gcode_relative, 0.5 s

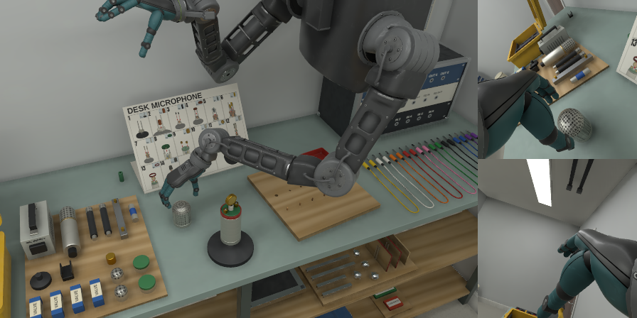R 583 -62 629, 76 31 -57, 61 -7 79, 96, tips 15 -12 123, 21 106 124, 4 106 125, -13 107 122. L 490 -46 111, 1 -1 -100, -100 3 -1, 75, tips 15 -1 124, 21 -92 125, 4 -92 126, -12 -92 122. Base. Camera 734 885 1009, -33 -71 -62, -91 41 2

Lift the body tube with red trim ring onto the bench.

T2 G91 G1 X-33.7 Y54.3 Z92.6 A0.2 B0.0 C-14.8 S75.2
